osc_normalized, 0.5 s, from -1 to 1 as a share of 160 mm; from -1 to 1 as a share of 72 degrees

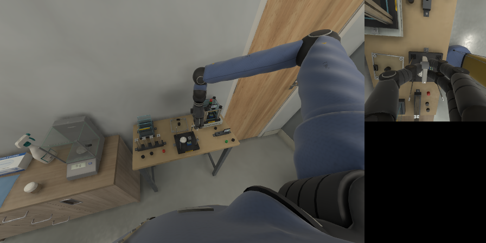R 658 -265 184, -7 1 -100, -100 0 7, 9, tips 0 -17 176, 15 15 178, -15 13 177. Base. Head -14 48. Camera 133 -27 856, 65 -16 -75, -25 -97 0

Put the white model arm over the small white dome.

[0.008, 0.290, -0.418, 0.000, 0.000, 0.000, 1.00, 0.000, 0.000, 0.000, 0.000, 0.000, 0.000, 0.000, 0.000, 0.000, 0.000, 0.000, 0.000, 0.000, 0.000]
